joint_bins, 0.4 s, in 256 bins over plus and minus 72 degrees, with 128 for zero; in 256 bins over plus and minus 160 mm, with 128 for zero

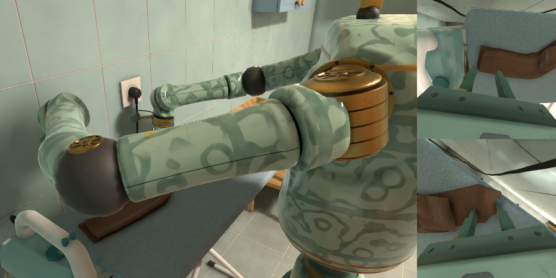R joints 69 14 -75 61 93 -89 31, 573 -76 897, 9 15 -98, 65 -76 -5, 44. L joints 80 43 -83 83 115 -100 -129, 529 256 975, -1 -9 -100, -31 -95 9, 42. Torso joints 389. Base. Camera 41 662 1416, 38 -81 -44, -90 -44 3

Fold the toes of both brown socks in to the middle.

127 127 128 127 127 129 131 75 128 128 128 128 128 128 128 97 128 128 128 128
